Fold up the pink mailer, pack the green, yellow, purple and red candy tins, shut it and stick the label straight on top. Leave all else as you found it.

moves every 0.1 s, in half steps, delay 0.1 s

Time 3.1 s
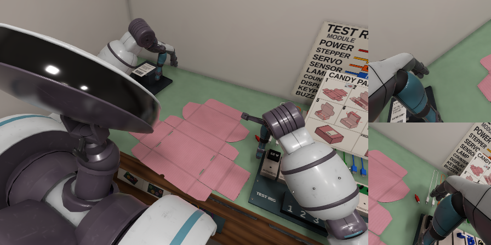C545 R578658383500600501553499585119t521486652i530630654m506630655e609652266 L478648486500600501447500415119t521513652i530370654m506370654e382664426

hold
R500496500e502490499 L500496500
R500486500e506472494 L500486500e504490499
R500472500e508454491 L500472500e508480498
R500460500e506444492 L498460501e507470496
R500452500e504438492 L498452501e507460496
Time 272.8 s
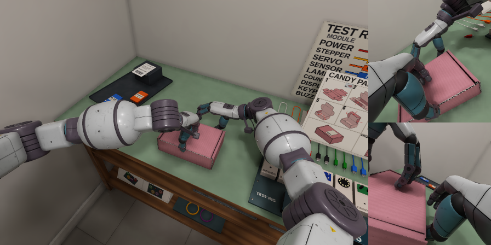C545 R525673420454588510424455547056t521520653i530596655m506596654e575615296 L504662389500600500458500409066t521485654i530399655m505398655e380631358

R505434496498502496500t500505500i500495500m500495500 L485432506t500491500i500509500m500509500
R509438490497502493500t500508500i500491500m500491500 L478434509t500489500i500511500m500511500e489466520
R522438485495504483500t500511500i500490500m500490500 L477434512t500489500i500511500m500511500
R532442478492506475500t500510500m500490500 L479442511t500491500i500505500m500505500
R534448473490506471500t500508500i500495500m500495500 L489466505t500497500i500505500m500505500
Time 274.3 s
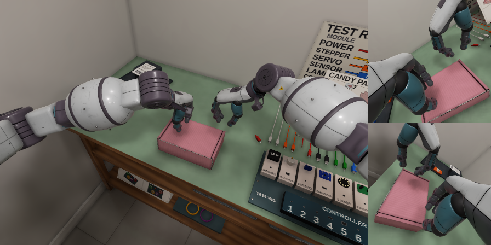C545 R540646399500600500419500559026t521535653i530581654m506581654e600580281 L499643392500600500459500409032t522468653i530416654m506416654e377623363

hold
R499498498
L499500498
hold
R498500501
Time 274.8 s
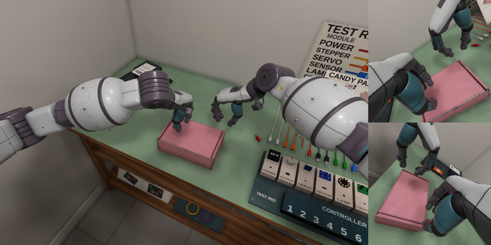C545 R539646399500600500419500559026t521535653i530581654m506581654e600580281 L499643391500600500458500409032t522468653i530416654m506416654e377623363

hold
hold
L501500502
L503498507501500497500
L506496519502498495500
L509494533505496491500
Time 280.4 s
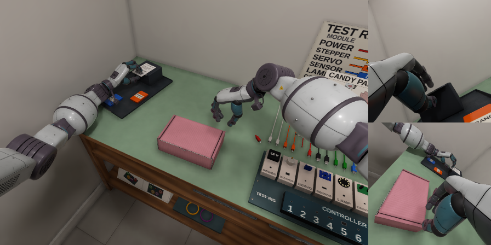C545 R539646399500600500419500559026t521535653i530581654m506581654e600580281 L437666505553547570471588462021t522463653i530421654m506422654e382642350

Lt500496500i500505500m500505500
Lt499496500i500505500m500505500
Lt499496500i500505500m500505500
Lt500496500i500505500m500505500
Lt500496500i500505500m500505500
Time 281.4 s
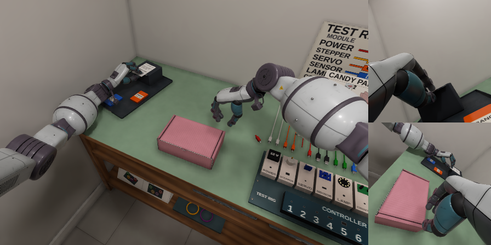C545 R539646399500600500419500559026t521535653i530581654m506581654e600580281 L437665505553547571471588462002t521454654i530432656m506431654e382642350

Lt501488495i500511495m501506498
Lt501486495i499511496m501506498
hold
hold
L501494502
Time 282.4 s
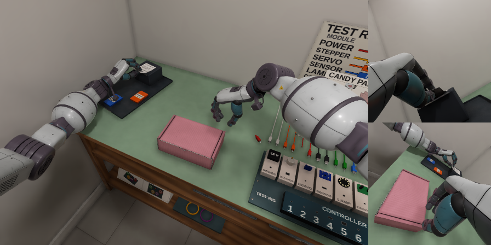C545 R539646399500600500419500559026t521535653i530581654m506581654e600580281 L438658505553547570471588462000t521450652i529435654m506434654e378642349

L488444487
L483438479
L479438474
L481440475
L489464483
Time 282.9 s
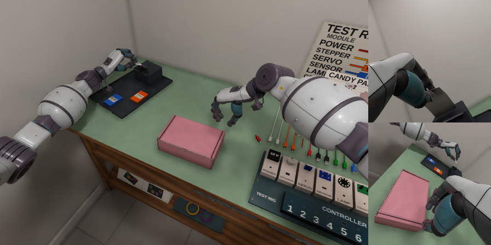C545 R539646399500600500419500559026t521535653i530581654m506581654e600580281 L434642500552548571471588462000t521450652i529435654m506434654e362640346

hold
hold
hold
hold
hold
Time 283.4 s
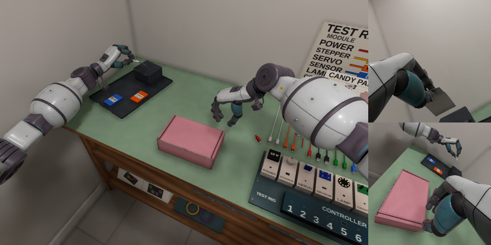C545 R539646399500600500419500559026t521535653i530581654m506581654e600580281 L433639499553547570471588462000t521450652i529435654m506434654e361640345

hold
L498500501
hold
Lt502490497m500504498
hold
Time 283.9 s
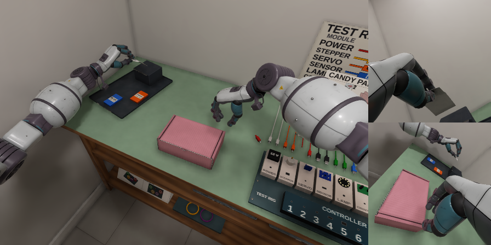C545 R539646399500600500419500559026t521535653i530581654m506581654e600580281 L433639499553547570471588462000t521451652i529435654m506434654e361640345

hold
L523496471498494501500
L545492441495488504500
L559490422493484505500
L564486418493484505500
L567492416493486505500
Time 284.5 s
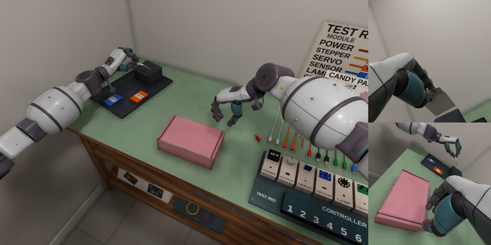C545 R539646398500600500419500559026t521535653i530581654m506581654e600580281 L444637484543552574473585455000t521451652i529435654m506434654e350640339

L564494418493486503500
L564496418494486502500e484496492
L564494418497488503500e498508490
L564494418501492502500e512522487
L563496416502494499500e520532481
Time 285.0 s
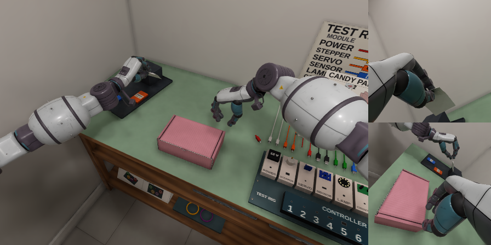C545 R539646399500600500419500559026t521535653i530581654m506581654e600580281 L461636461533556576477583449000t521451652i529435654m506434654e347641336

L561498417504494498500e527540476
L562498419506496498500e532544474
L560500419507498497500e537548470
L559500417507498497500e539548464
L559500417509500496500e541548462
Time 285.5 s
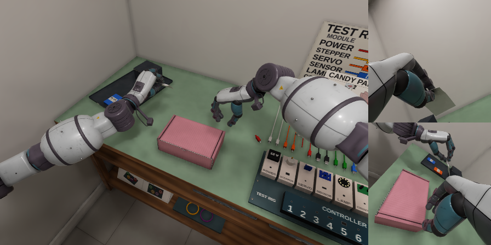C545 R539646399500600500419500559026t521535653i530581654m506581654e600580281 L477636439532551580481586453000t521451652i529435654m506434654e355653328

L561500417512500497500e542546459
L561504417512500497500e543546457
L559502417511500495500e545544456
L559504417511500495500e545542456
L561502417511500495500e547538457
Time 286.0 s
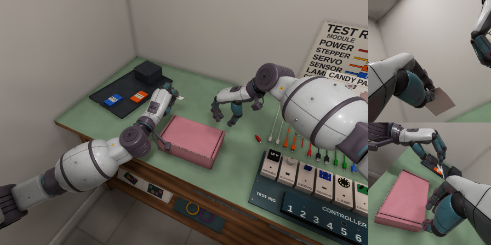C545 R539646399500600500419500559026t521535653i530581654m506581654e600580281 L494636416533541585484591462000t521451652i529435654m506434654e367665316

L559502417511500495500e547536457
L559504417509502496500e545532456
L554516426509502496500e541528457
L546530438509500496500e532524461
L529552464e516516470
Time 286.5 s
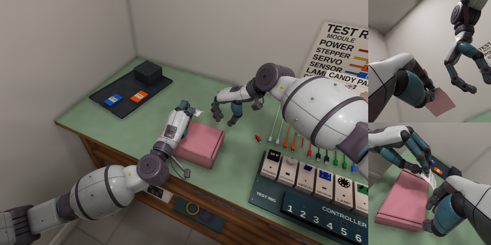C545 R539646399500600500419500559026t521535653i530581654m506581654e600580281 L509639395535532588487595471000t521451652i529435654m506434654e379674304

L511558489e501508482
L502540499
L499516503
L499500503
hold
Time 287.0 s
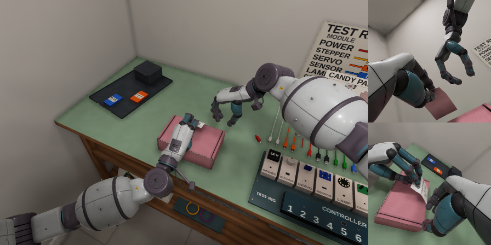C545 R539646399500600500419500559026t521535653i530581654m506581654e600580281 L510647394535531588488595471000t521451652i529435654m506434654e379675302

hold
hold
L503500501
hold
hold
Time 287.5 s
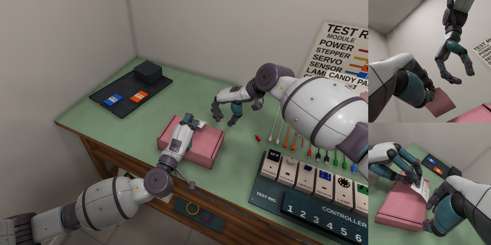C545 R539646399500600500419500559026t521535653i530581654m506581654e600580281 L511647394535531588488595471000t521451652i529435654m506434654e380675302

hold
L499514487500502500500
L497526477t503490497
L496530480500502500500
L497528488
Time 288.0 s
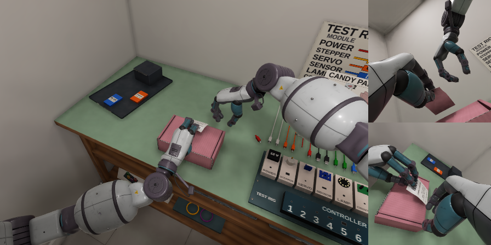C545 R539646399500600500419500559026t521535653i530581654m506581654e600580281 L510651390536531588487595471000t521451652i529435654m506434654e378675300

L497528488
L495526487
L495522487
L495520487
L494512492
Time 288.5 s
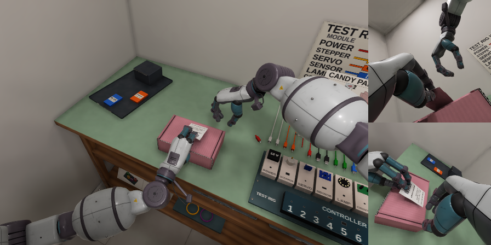C545 R539646399500600500419500559026t521535653i530581654m506581654e600580281 L509658387537531588487595471000t522451652i529435654m506434654e376676297

hold
hold
hold
R472512511
R443522525 L500500500500502500500
R429530531 L499502503
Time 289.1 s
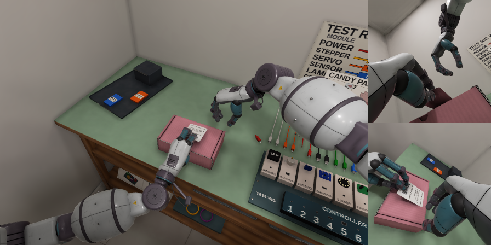C545 R535647400499600500419499559026t521534653i530581654m506581654e597581285 L509658386537531588487595471000t522451652i529435654m506434654e375676296

R427528532501500497500 L497500503500502500500
R430530529 L498500501
R441532524
R463540515
R483542507
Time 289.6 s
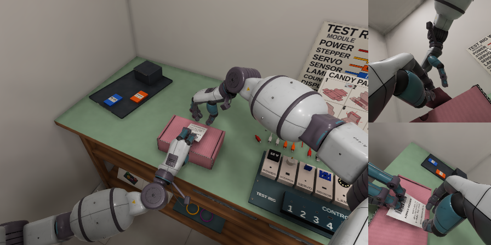C545 R517656408500600500419500559026t521534653i530581654m506581654e589585296 L508658387538531587487595472000t522451652i529435654m506434654e374676297

R494528502
hold
hold
hold
hold
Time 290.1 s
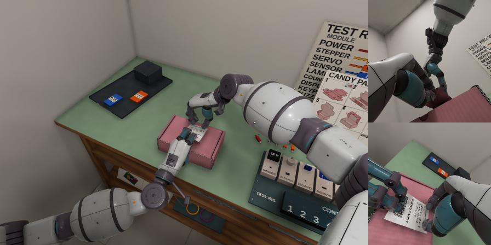C545 R516661408500600500419500559026t521534653i530581654m506581654e588587296 L509658387538531587487595472000t522451652i529435654m506434654e374675297

hold
hold
R503502501
hold
R500500500
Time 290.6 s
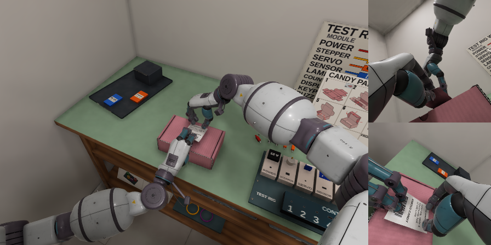C545 R516661409500600500419500559026t521534653i530581654m506581654e588587296 L509658387538531587487595472000t522451652i529435654m506434654e374676297

hold
hold
R500506500500498500500
R501514502
R499522503498498501500
R499522503
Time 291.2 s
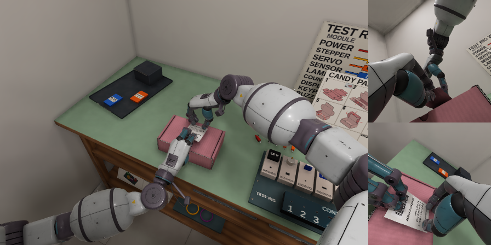C545 R516663409500600500419500558026t521534653i530581654m506581654e587589296 L509658387538531587487595472000t522451652i529435654m506434654e374676297

R500518500500500500500
R500520500t499501500
R500518500i500501501
hold
R502516499
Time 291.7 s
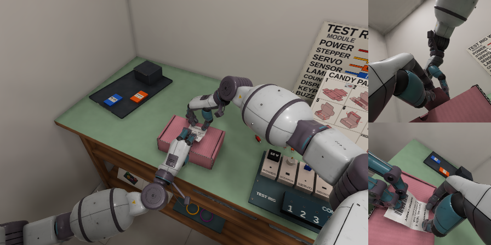C545 R516664409500600500418500558027t522534653i530580654m506581654e586589297 L509659387538531587487595472000t522451652i529435654m506434654e374675297

Rt499502500i501502501
hold
Rt498502500i501503500
hold
R499516498 Lt501495498i500505498m500502499
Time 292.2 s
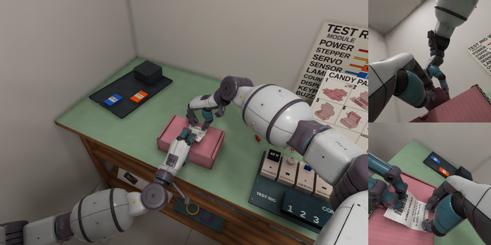C545 R516664409500600500419500558026t522535653i530581654m506581654e587589297 L509659387538531587487595472000t522451652i529435654m506434654e374676297

Ri500502501 Lt500499500i500500501m500501500
R498514501 Lt500501500i500499500m500499500
Rt498501500
R500514500 Lt500501500i500499499m500498500
Rt498502500i500502501 Lt500501500i500498500m500498500
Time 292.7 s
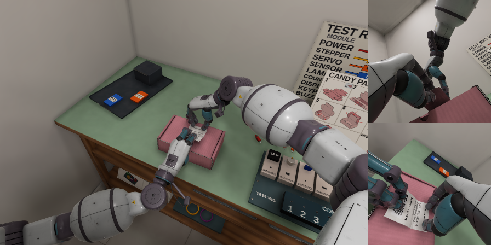C545 R516664409500600500419500558026t522535653i530581655m506581654e587589297 L509658386538531587487595472000t521453653i530434654m506433654e374676297

Lt500505500i500494500m500494500
Rt497501500i499502501 Lt500508500i500492500m500493500
Lt500509500m500494500
Lt500508500
Rt498501499i500503500 Lt500506500
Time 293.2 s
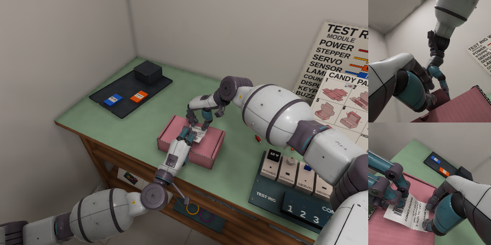C545 R516664409500600500418500558026t521535654i529580655m506581654e587589297 L508658386538531587487595472016t522462653i530426654m506425654e374676297

Lm500499500
L497500493
L488498475t500500501e481498490
L484490466496500502500t500499500i500499500
Ri501503501 L485480474487500505500t500495500i500501500m500501500
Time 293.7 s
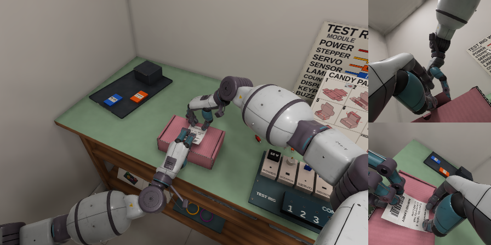C545 R516664409500600500418500558026t521535653i529581654m506581654e587589297 L506657382538532587486595471020t522465653i530425654m506425654e371675295

Rt499502500 L493474492478500509500t500498500i500500501
L498470512472500511500t500495500i500502500m500502500
L502476514476500510500t500495500
L503488507t500498500
R500516500 L501500502496502502500t500494498i500505499m500502499
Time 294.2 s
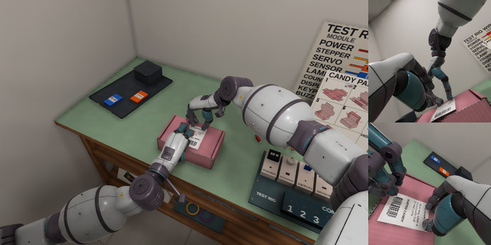C545 R516664409500600500419500558026t521535653i530581655m506581654e587589297 L505652382534551579479586454012t522459653i530427654m506427654e373676295

L501502502t499499500i500500501m499500500
Rt499501500 L501502502500500500500t500498500i501500500m500501500
Ri500503501 L501502502t500494499i500502499m500502500
R500514500t499500500 L502502506498500501500t500500501i500500499m500501500
L505500517487500505500t500501500
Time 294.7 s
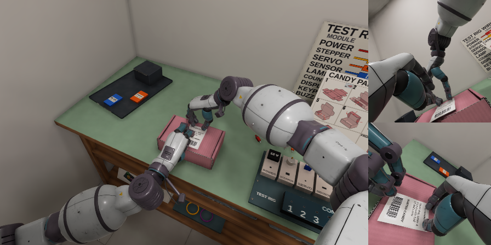C545 R516664409500600500419500558026t521535653i530581655m506581654e587589297 L505652382535552578479586453004t522454652i530430654m506429654e373676295

L510500529476500510500t500499500i500502500m500501500
L514500533470500512500t500501500i500499501m500499500
L514504535471500514500e531484559
R500516500i499503500 L514502535471500514500e534480562
L514502533469500513500e537480558
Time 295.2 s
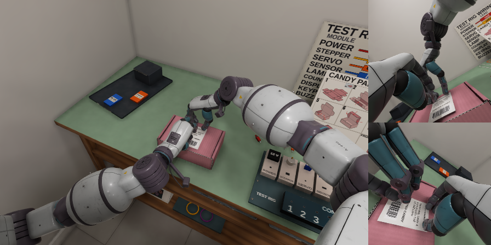C545 R516664409500600500418500558026t521535653i530581655m506581654e587589297 L508653389527573563470569434008t521456653i530428654m506428654e380672308

L514506533469500513500e540480555
Ri500503501 L514510533471500514500
L512520530480500508500
Rt500499500 L509530522489500505500
L505522511
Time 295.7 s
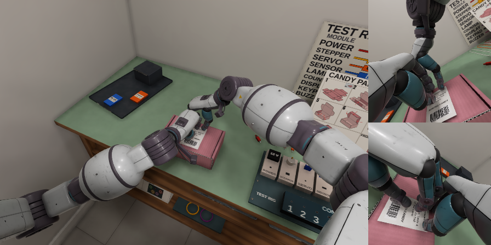C545 R516664409500600500418500558026t521535653i529581654m506581654e587589297 L511658396520587546465550421009t521456653i530428655m506427654e388669318

L502506504
R500514500
hold
Ri501503501
hold
L501504502
R500516500
hold
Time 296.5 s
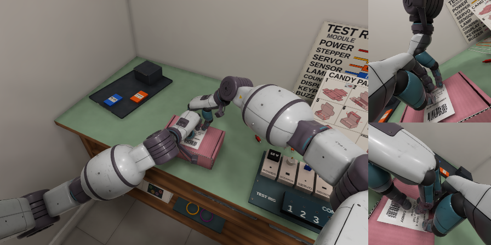C545 R516664409500600500418500558026t521535653i530581655m506581654e587589297 L511659396520587546465550421009t521456653i530428655m506427654e389669318

L502502504
hold
L501502502
Ri500504501 L500508500
L500516500
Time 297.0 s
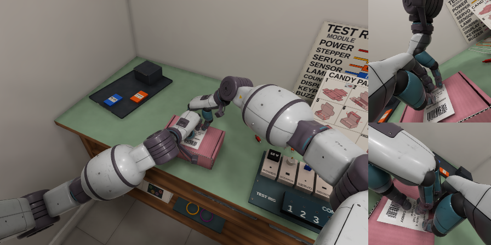C545 R516664409500600500419500558026t522535653i530581655m506581654e587589297 L511659396520587546465550421009t521456653i530428655m506427654e389669317

L501520502
L501520502
Ri500504501 L501518502
L500514504
L500508504t500505502
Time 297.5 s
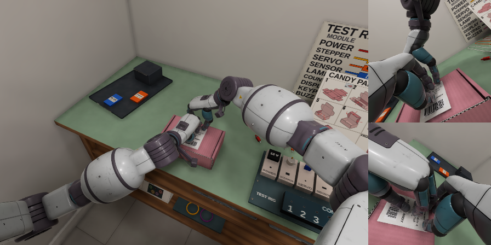C545 R516664409500600500418500558026t521535653i530581655m506581654e587590297 L511662396520587546465550421004t522452652i530428655m506427654e388670316

Ri500504501
L499508498t499506502
Rt500500501 L496510491t499507502
L493508483t499509502
L490508480t499510503
L490510480t499511503
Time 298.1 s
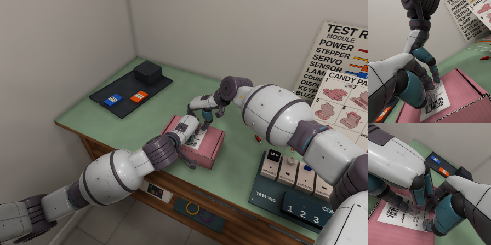C545 R516664409500600500418500558026t521535653i530581655m506581654e587589297 L510662394520586546465550421003t522451652i530428655m506427654e387670314

L492508481t499511502
L493510483t499511502
R500516500t500499500 L492510486
L494508492t499512502
Rt500498500i500503501 L497508499498500501500t499512503
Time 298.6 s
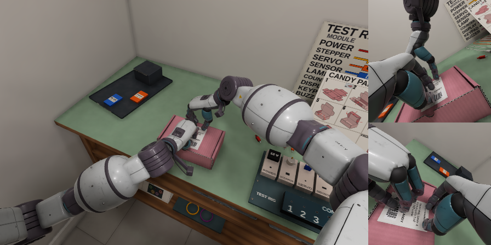C545 R516664409500600500418500558026t521535654i530582655m506581654e587589297 L508663388520586546465550421006t522454653i530428655m506427654e384672310

Lt499512503
L501510502
hold
Lt499512502
hold
R499514498 Lt499513502
R498514494
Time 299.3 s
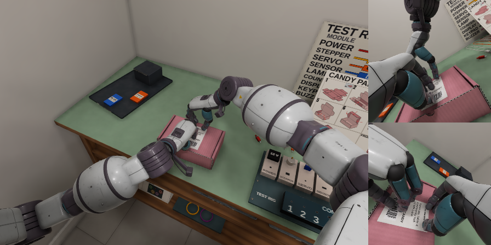C545 R516664409500600500418500558026t521535653i530581655m506581654e587589297 L508663388520586546465550421007t521455653i530428655m506427654e384672310

R495514489
R493514483 L498508501
R492514480 Lt500513502
R490514476
R489514474t502499500i501502500 Lt499513502
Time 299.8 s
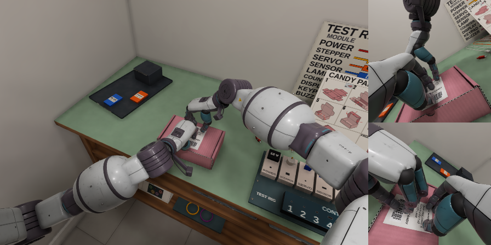C545 R514664405500600500419499558027t520534653i529583655m506581654e589589294 L508662388520587546465550421009t522457653i530428655m506427654e384672310

R489514474 Lt499512503
R492514481i501501500 L501510502
hold
Ri501500500
Ri501499500 L501510502t499511502
Ri500499500
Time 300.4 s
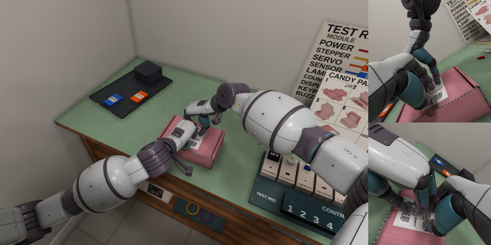C545 R513664402500600500418500558028t521534653i530583655m506581654e590589292 L508662388520587546465550421009t521457654i530428655m506427654e384672311

L500508500
Rt501500500i500499500 Lt500510502
Ri500498500 L492496497t500514502i500496500m500496500
R501512497 L479474487t500518501i500493500m500493500
R499512492 L458458483t499517500i500493500m500493500
R494514481i500498500 L433454484t500501498i500495500e443486504
R489514472i500498500m500500501 L417458493t500491498i500499500m500499500e423480508
